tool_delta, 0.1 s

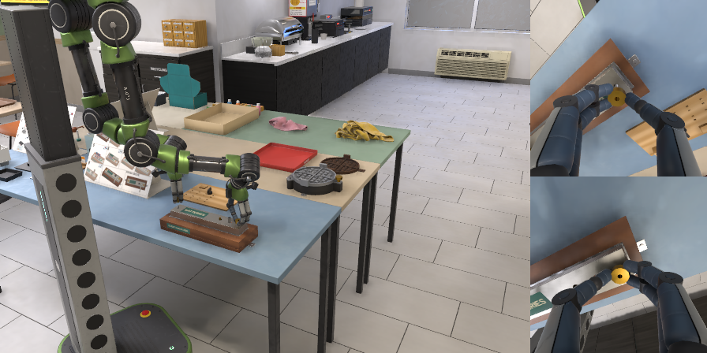R -110 810 1471, 0 100 0, 65 0 -76, 16, tips 0 -17 145, 12 15 146, -12 17 145. L -352 788 1612, 0 100 0, -27 0 96, 15, tips 0 16 145, 12 -16 146, -12 -15 147. Base. Camera 902, -1 40 92, 100 2 0

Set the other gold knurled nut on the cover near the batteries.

R500500501500500500485t500508497i500493497m500493497 L500498502500500500485t500490497i500507497m500508496 B500500500
